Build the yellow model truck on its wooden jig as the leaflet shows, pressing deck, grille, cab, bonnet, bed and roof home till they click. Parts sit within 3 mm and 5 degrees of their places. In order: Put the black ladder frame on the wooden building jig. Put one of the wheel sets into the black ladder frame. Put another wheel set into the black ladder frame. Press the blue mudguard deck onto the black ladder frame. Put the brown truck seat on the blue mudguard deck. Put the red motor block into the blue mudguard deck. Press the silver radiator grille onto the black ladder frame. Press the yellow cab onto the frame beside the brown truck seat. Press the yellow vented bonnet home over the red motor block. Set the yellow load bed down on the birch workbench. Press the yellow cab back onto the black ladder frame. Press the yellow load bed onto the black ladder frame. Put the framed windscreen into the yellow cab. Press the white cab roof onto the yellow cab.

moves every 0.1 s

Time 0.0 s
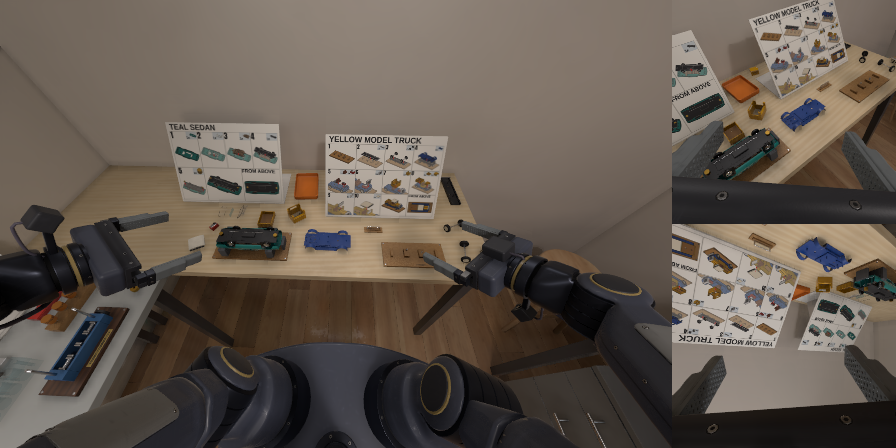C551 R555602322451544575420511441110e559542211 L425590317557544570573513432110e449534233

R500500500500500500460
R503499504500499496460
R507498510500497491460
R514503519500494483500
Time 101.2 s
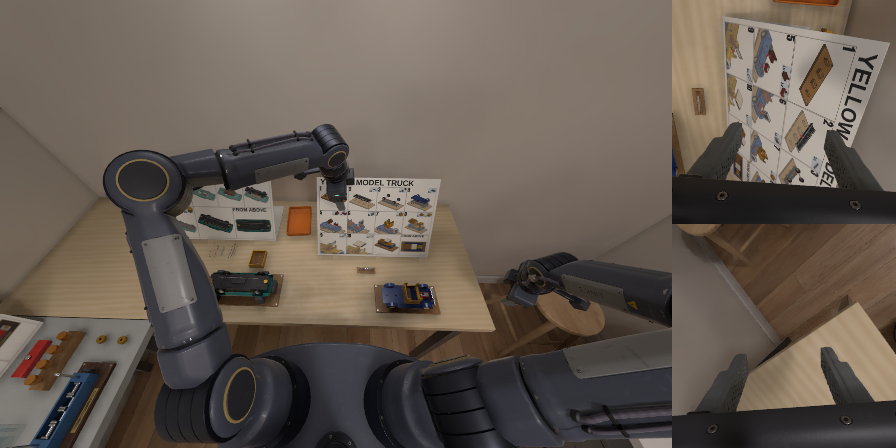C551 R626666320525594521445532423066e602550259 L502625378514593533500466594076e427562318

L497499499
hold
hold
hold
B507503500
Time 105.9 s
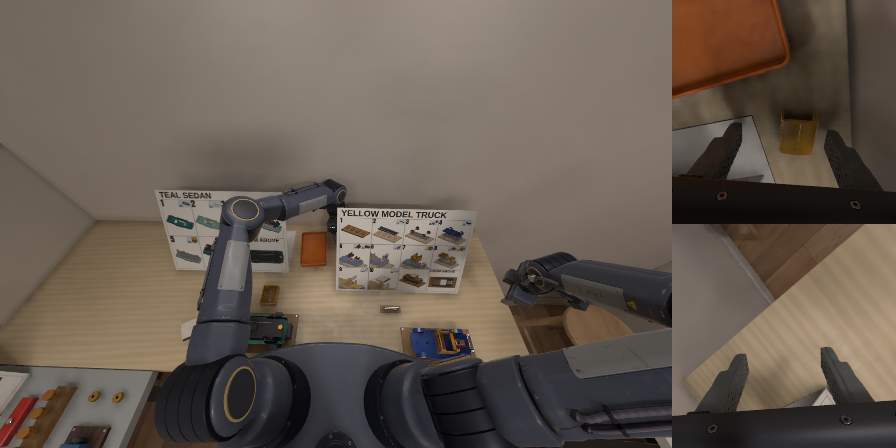C551 R626666320525594521445532423066e602550259 L503691389513599496533499594076e441608340

L499508499
hold
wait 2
L499499499497500500460
L499499499497500500460
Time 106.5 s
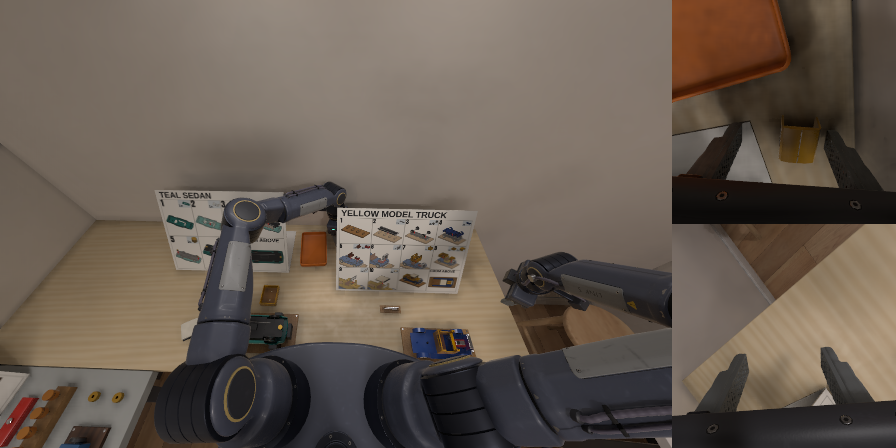C551 R626666320525594521445532423066e602550259 L503693389513599496532499595076e441609340

L499499499498501500460
L499499499498501500460
L499499499497500500460
L499499499497500500460
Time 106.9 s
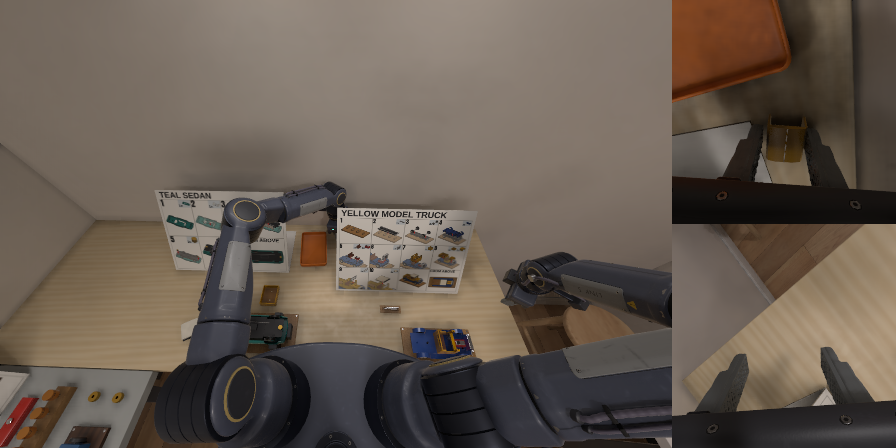C551 R626666320525594521445532423066e602550259 L503693389513599496532499595036e441609340

L499499499498500500464
Le502506501
hold
hold
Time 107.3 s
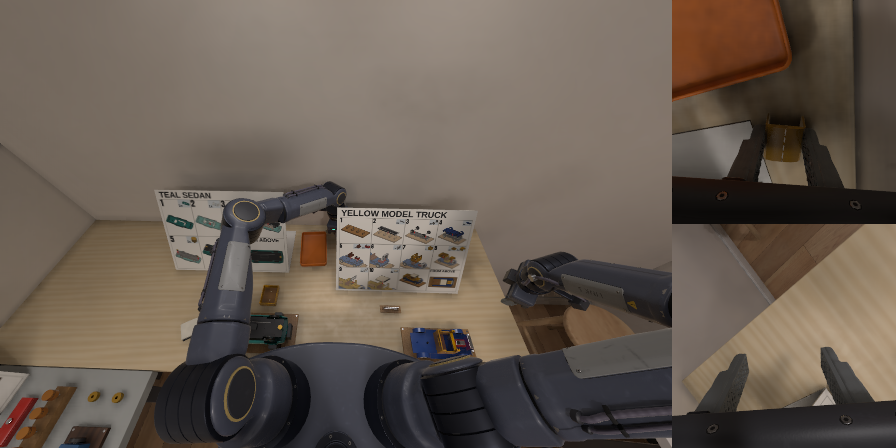C551 R626666320525594521445532423066e602550259 L503693389513599496532499595033e441609340

L499500499498501500500
hold
hold
L498487500498500500500
L496474500
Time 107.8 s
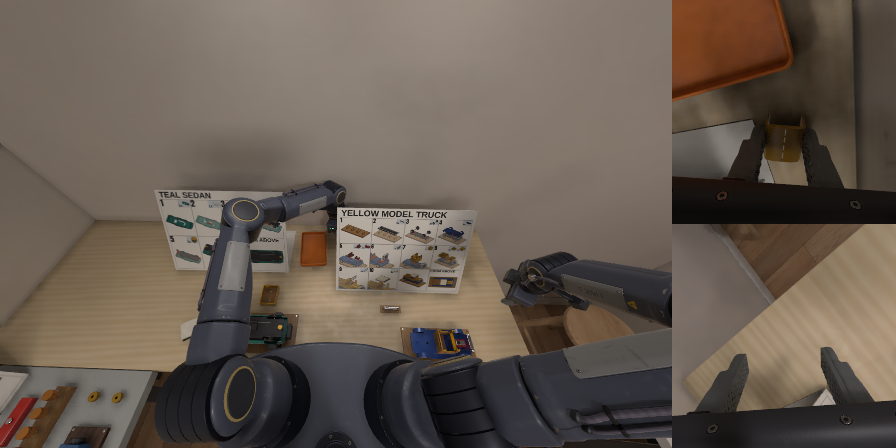C551 R626666320525594521445532423066e602550259 L503690388514599496532500595033e441609340

L493460501501499500500
L490453502502497499500
L488450500502496499500e483473493
L487447499503496499500
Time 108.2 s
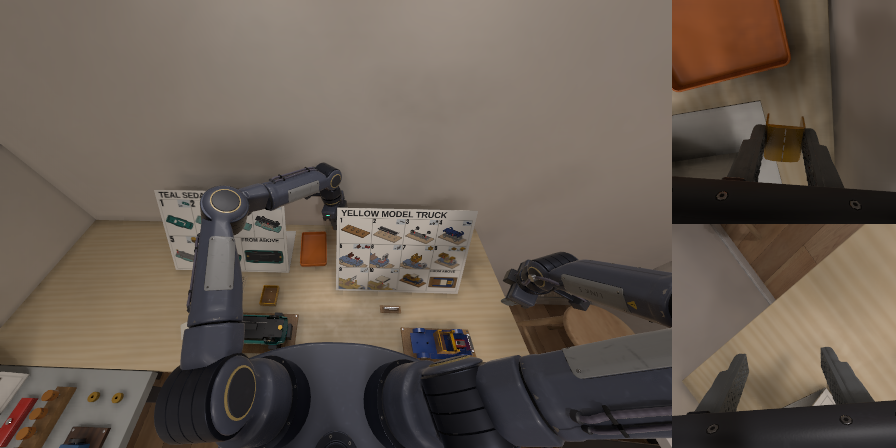C551 R626666320525594521445532423066e602550259 L498671389514599499528497596033e435597337

L487443497503496498500
L488441495503496498500
L489440493503495499500
L490439489503495499500e487468483
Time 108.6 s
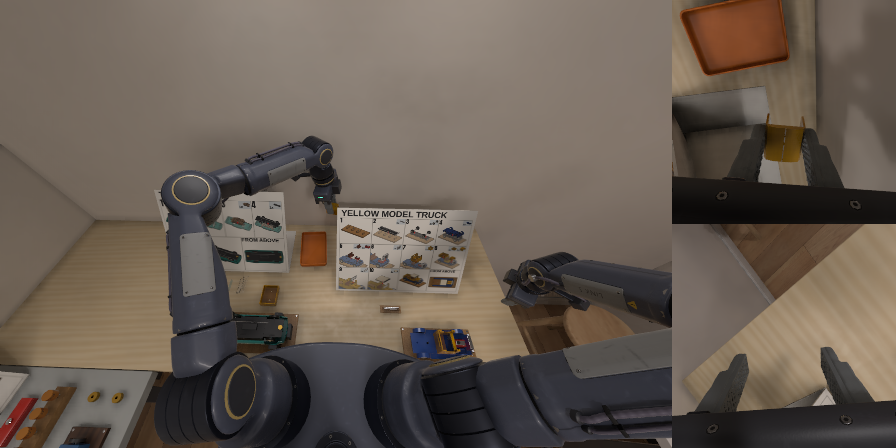C551 R626666320525594521445532423066e602550259 L494645387516598505521491597033e428582331

L491439485504495498500e485469480
L492443479506495498500e483467475
L497456467508495498500
L500468457511495498500
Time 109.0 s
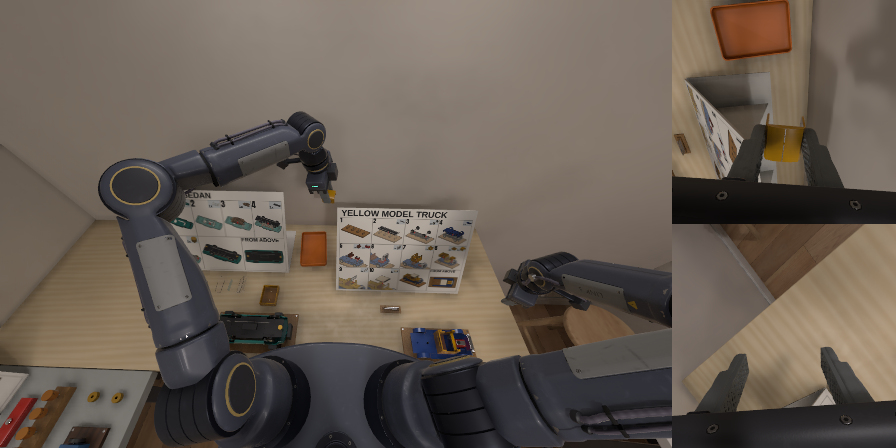C551 R626666320525594521445532423066e602550259 L492624376518597518513480597033e420567320

L501483459510496498500
L502494470507497498500
L501500485504499499500
hold
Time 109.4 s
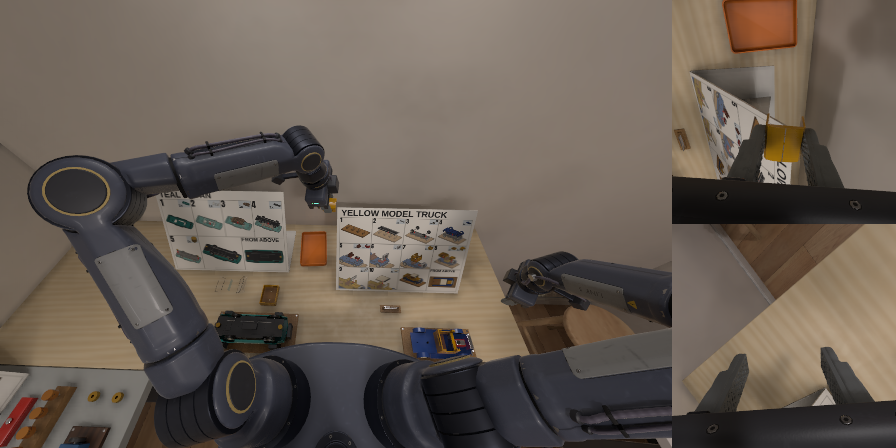C551 R626666320525594521445532423066e602550259 L492621366519594528510470595033e415557308

hold
hold
hold
B493495500
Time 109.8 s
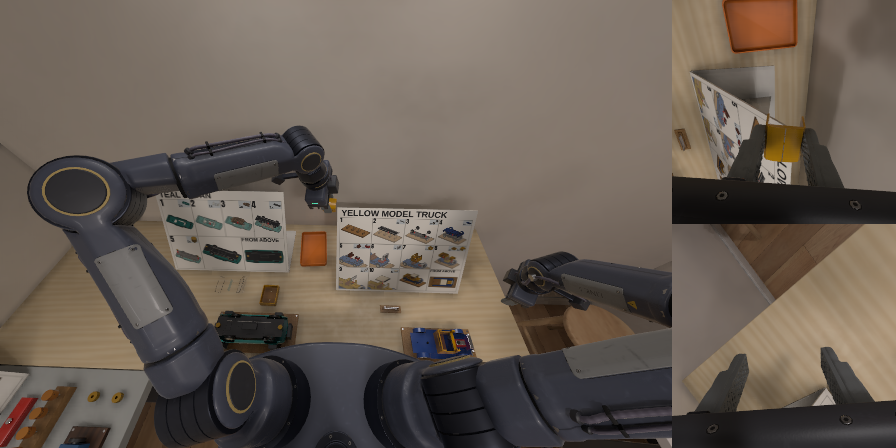C551 R626666320525594521445532423066e602550259 L493621366519594527510470595033e415557308

B480488500
B467480500
B458474500
B455472501
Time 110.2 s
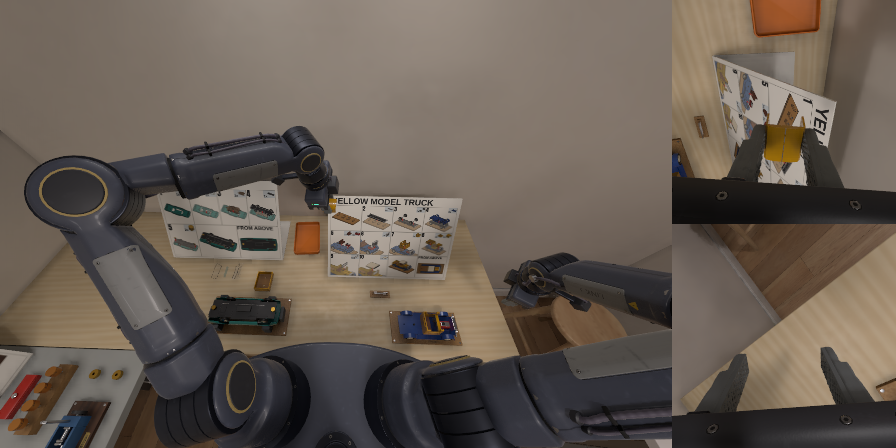C551 R626665320525594521445532423066e600549261 L493621365519594528510470595033e413556311

B457473501
L498501502 B462476500
B471482500
B484490500
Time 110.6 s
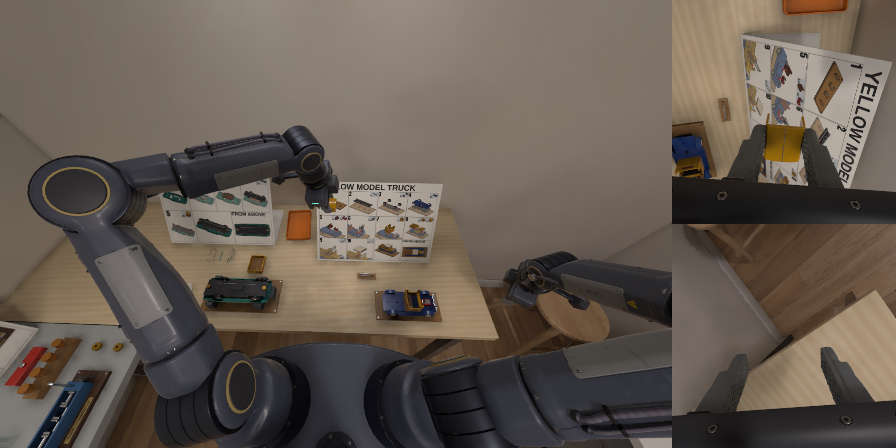C551 R625666321525594521445532423066e600550261 L492621366519594528510470595033e414557310

hold
L497501503499500499500
hold
L501499498
